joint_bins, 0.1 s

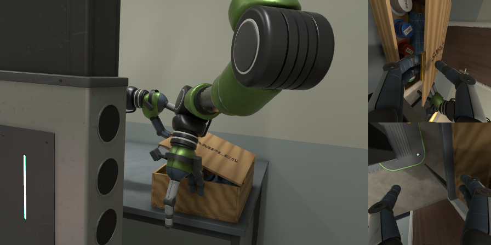R joints -37 -53 130 18 -96 43, 132 -184 872, 22 -1 -97, 97 -12 22, 120, tips 0 -69 146, 12 68 147, -12 68 147. L joints -16 -17 110 90 -73 91, 375 -70 990, 2 -77 -64, 2 -64 77, 20, tips 0 19 145, 12 -19 146, -12 -18 147. Torso joints 730. Base. Camera -561 -433 1200, 92 34 -18, 36 -93 5

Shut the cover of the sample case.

128 128 128 128 128 128 242 128 128 128 128 128 128 128 128 128 131 128 125 131 125 125 40 128 128 128 128 128 128 128 128 128 128 128 128 128
